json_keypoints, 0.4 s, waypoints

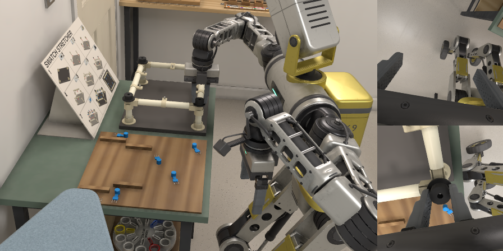R 270 -295 128, 0 0 -100, -99 13 0, 29. L 239 296 223, 0 0 -100, 0 -100 0, 110. Base. Camera 508 1121 920, -12 -84 -53, -99 11 5
{"right": {"points": [270.4, -295.2, 248.0, 294.5, -298.4, 128.1, 246.3, -292.2, 128.0]}, "left": {"points": [238.9, 295.8, 343.2, 239.0, 230.7, 223.3, 238.8, 360.7, 223.1]}, "base": [0.0, 0.0, 0.000]}

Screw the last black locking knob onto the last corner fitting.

{"right": {"points": [270.4, -295.6, 247.0, 302.2, -293.5, 127.1, 238.8, -297.5, 127.0]}, "left": {"points": [239.1, 295.6, 343.2, 239.1, 230.5, 223.3, 239.0, 360.5, 223.1]}}
